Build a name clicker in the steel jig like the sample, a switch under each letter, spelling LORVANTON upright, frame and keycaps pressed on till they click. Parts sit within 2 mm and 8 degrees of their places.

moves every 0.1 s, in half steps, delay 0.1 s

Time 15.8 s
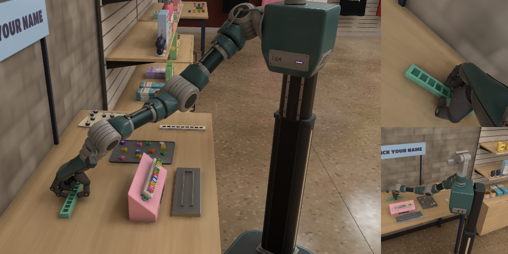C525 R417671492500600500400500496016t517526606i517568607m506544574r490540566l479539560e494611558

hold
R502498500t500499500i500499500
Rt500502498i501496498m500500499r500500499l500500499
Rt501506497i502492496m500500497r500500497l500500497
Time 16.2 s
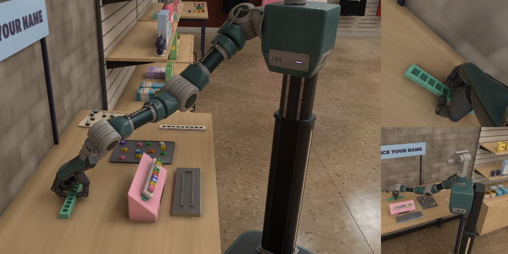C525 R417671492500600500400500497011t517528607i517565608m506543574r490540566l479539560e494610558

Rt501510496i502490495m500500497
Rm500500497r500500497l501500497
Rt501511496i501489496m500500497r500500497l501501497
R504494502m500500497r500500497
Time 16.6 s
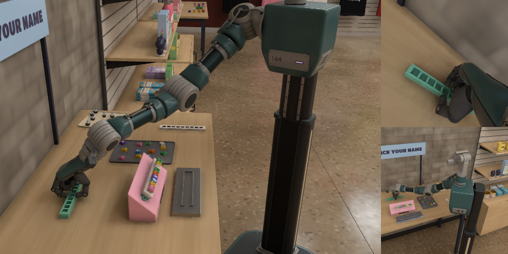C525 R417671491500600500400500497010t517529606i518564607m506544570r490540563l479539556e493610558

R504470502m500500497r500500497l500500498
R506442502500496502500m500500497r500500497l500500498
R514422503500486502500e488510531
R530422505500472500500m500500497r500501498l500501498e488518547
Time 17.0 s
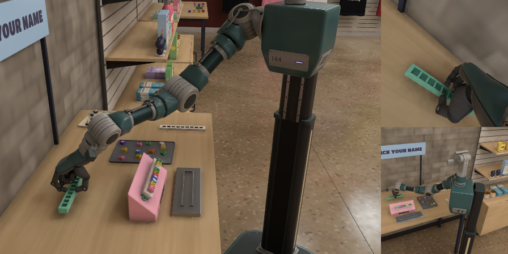C525 R417664492500600500400500495010t518529607i518564608m506544566r490540559l479540553e493611559

R554424509500448498500
R574428510500424498500
R586438512500412500500m500501499r499501499l500501499
R587450512500408500500
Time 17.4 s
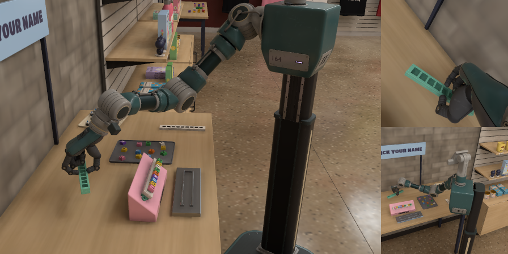C525 R428649493500600500409500458010t518529607i518564608m506544564r490541558l479540552e492617573

R587462512502408498500
R587466512500410498500r500501499
R587472512500410498500
R587476514500410498500
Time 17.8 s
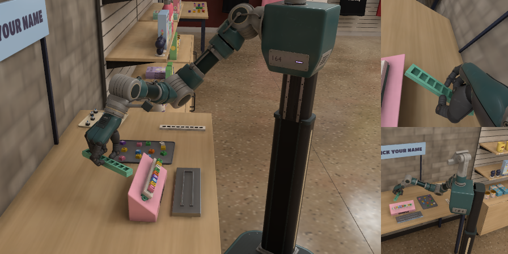C525 R444642496499600500450500413010t518529607i518564608m506545563r490542556l478541551e489619587

R585480514500408498500
R586486512500408496500
R586490512500410496500
R586494512500410498500
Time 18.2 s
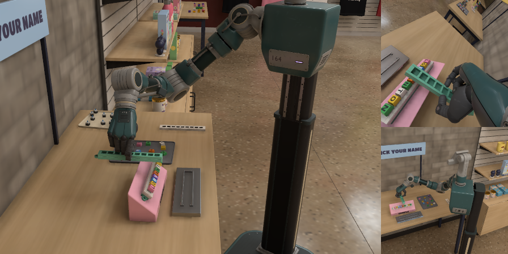C525 R461639498499600500510500401010t518529607i518564608m506545563r490542556l478541551e485616594

R586498512500410498500
R586502512500410498500
R587510512500410498500
R587520512500410498500
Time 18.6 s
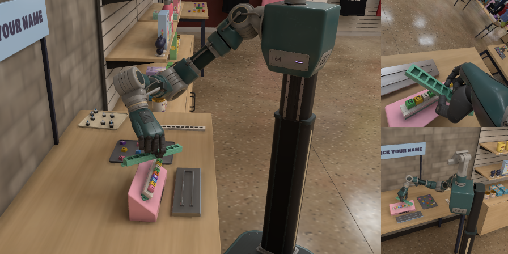C525 R478639501499600500566501425010t518529607i518564608m506545563r490542556l478541551e484614592

R586534512500410498500
R584546512502412498500
R574566512502422498500
R560580509502438498500
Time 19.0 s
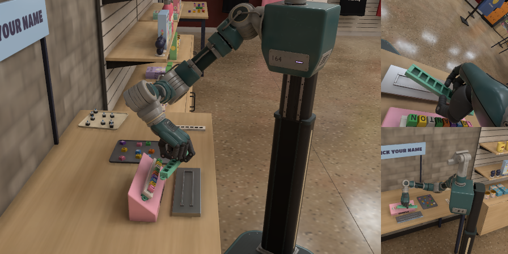C525 R494646504499600500597501476010t518529607i518564608m506545563r490542556l478541551e485614584

R538578506500462498500
R518560503500482500500
R506532502
hold
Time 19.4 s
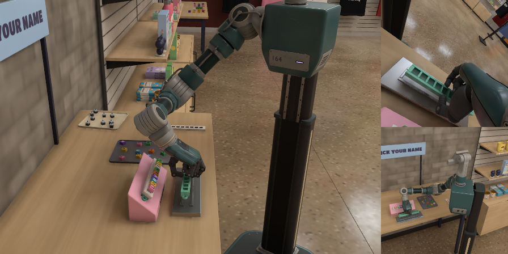C525 R500661504500600500600500500010t518529607i518564608m506545563r490542556l478541551e489617580

R502500500
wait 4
R504500500500500504500
R504504498502498508500
R504508498501496512500
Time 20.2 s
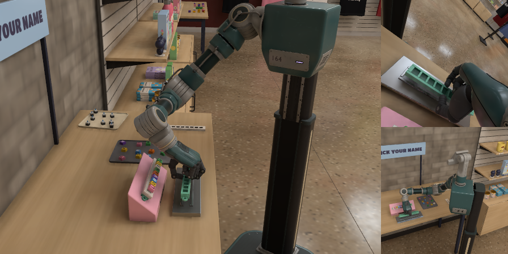C525 R500661504499600500600501499010t518529607i518564608m506545563r490542556l478541551e489618580

R504508498501496512500
R502508500
R504508500
R502508502
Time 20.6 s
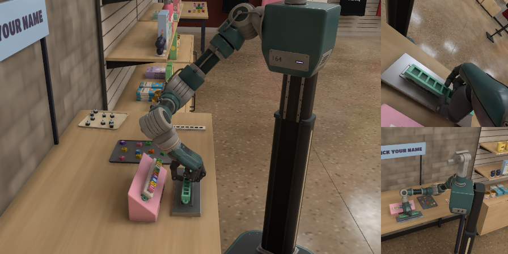C525 R500663504492600501600508501010t518529607i518564608m506545563r490542556l478541551e489618579

R504510502
R502510502
R502510500
R502508500
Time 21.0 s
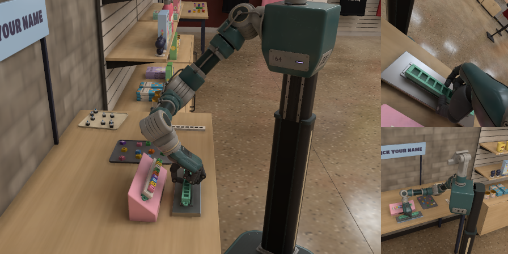C525 R500665504492600501600508501010t518529607i518564608m506545563r490542556l478541551e490618579

R502498500
hold
hold
hold
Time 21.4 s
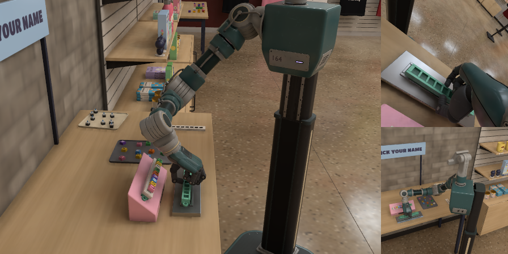C525 R500666504492600501600508501010t518529607i518564608m506545563r490542556l478541551e490618579

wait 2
R504500500
R506500500
R506500502
R508502504
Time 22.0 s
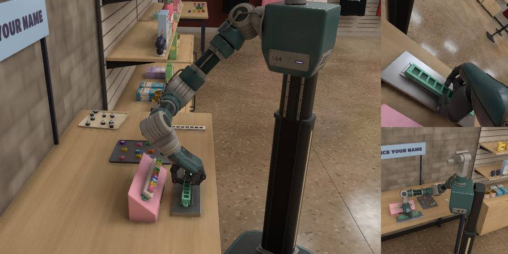C525 R501666504492600501600508501010t518529607i518564608m506545563r490542556l478541551e490618579

R506502506
R506502506502500498500
R504500502502500494500
R502502502500500490500
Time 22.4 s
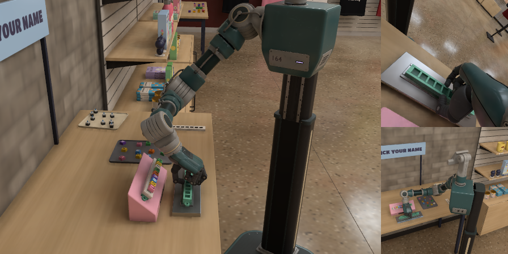C525 R501666505493600501600507501010t518529607i518564608m506545563r490542556l478541551e490619580

R500502500501500488500
R500500500500500490500
R500498498500500494500
hold
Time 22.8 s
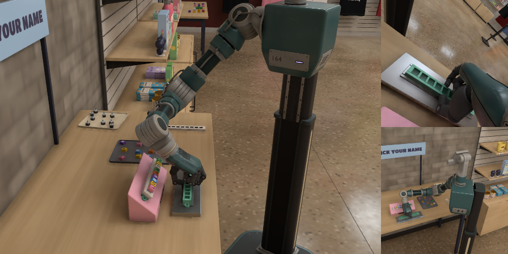C525 R501667505500600502600500501010t518529607i518564608m506545563r490542556l478541551e491619579

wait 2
R502500500t500505497i501494497
Rt499500500i500499500
Rt500499500i500501500
Rt500498500i500502500
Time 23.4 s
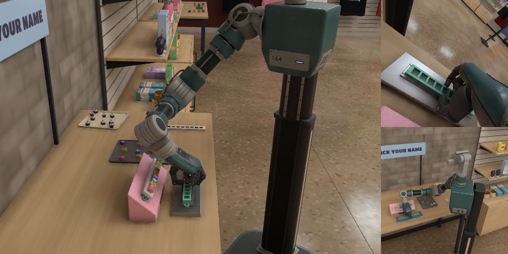C525 R501667505501600502600499501010t518529607i518564608m506545563r490542556l478541551e491619579

Rt500497500i500502499
Ri500502500
Rt500499500i500502500m500500501r500500501l500500501
Rm500499505r500499502l500500503
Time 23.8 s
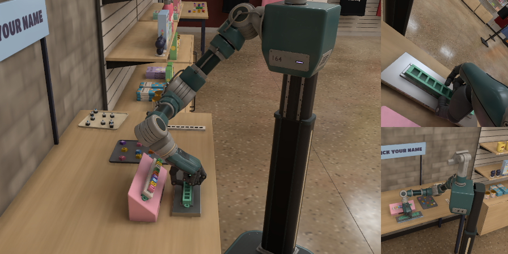C525 R501667504501600502600499501015t518526607i517567608m506545563r490542556l478541551e491619579

Rm500500506r500498506l500499503
Rm500500506r500499504l501498505
R502500502m500500506l500499503
R502504502r500500502l500500503
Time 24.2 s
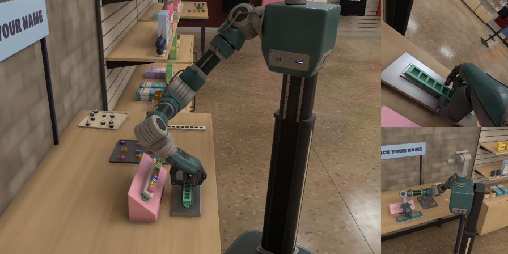C525 R501667504501600502600499501015t518526607i517568608m506544570r490541561l478540556e491619579

R502506500m500500503r500500502l500500502
R504508500r500500502
R504508500m500500501r500500502l501500501
R502508502r500500502l501500501
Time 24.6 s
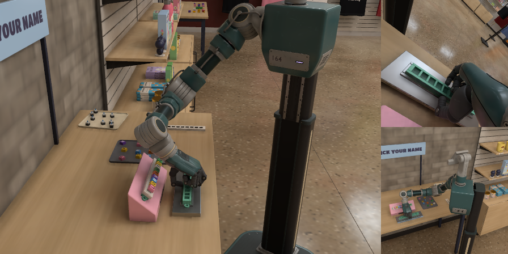C525 R501668504501600502600499501015t518526607i518567608m506544574r490541564l478540558e491619578

R502498502r500500502
Rl500499501
R502498500
hold
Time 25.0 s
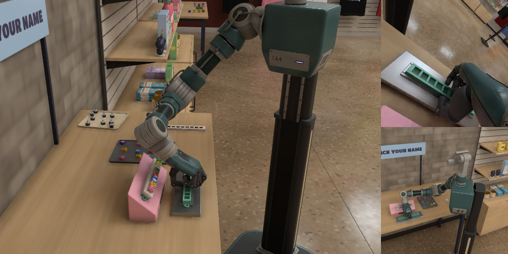C525 R501668505501600502600499501015t518526607i517568608m506544574r490541566l479539559e491619579

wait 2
R502464500
R504432504500502500500i499499500
R505430528500514500500
R509460561502528500500
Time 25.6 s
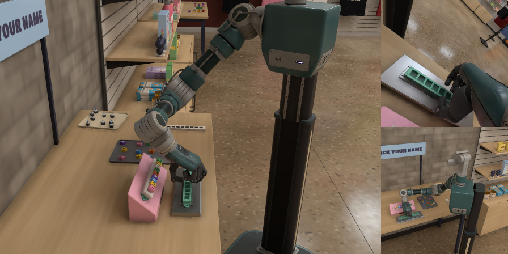C525 R501661504501600501600499501015t518526607i517568608m506544574r490541566l478539560e490618579

R505482598502548500500
R502490620500560500500
R496494630500568500500
R488498626500570500500
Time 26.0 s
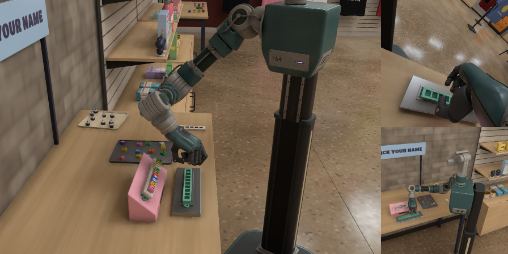C525 R501656521501600502596499472015t518526607i517567608m506544574r490541566l478539560e488619603

R482500613500566500500
R481500599500560500500
R480500589500556502500
R474500589500558502500e581478612
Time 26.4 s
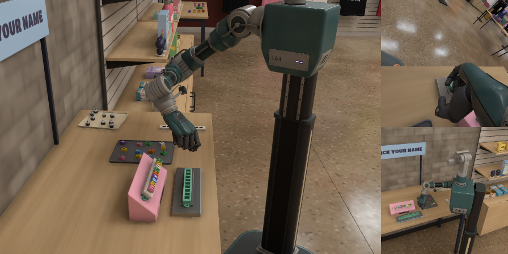C525 R497655544502600500574499433015t518526607i517567608m506544574r490541566l478539560e492609637

R467502595500560500500e615508598
R461506604502568500500e636514589
R448506610502576500500e634502577
R438508613502582502500
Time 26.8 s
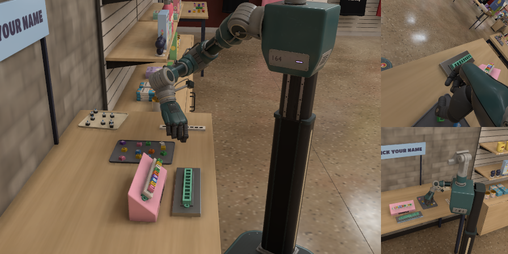C525 R490655563502600499539499408015t518526607i517567608m506544574r490541566l478539560e511607657

R428508611502582502500
R423510606502582502500
R415510600502582500500
R409512594502582500500
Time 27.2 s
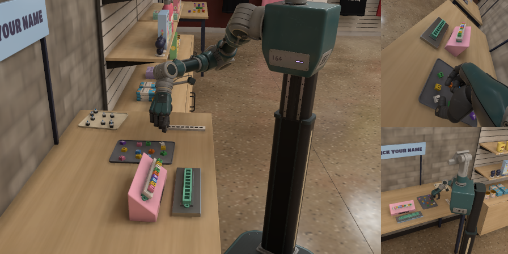C525 R476656585500600499484499401015t518526607i517567608m506544574r490541566l478539560e534607667

R404512585502582500500
R400514579502580500500
R396516573502578500500e490546461
R391516567502576500500
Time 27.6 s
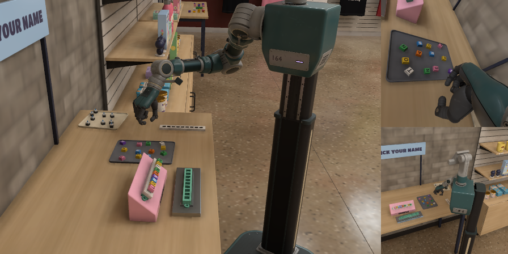C525 R457658604500600499434500425015t518526607i517567608m506544574r490541566l478539560e541611665

R387516560502576500500
R387516551502570500500
R396518541502562500500
R413520528502548500500
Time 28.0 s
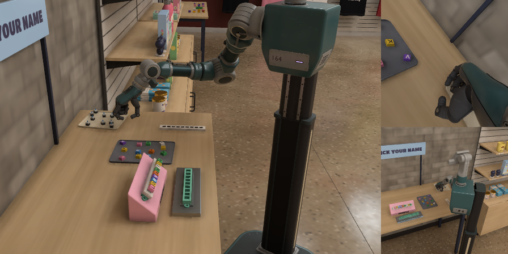C525 R435660617500600499406500466015t518526607i517567608m506544574r490541566l478539560e533620656

R435522517502536500500
R464518506502522500500
R488510499
hold
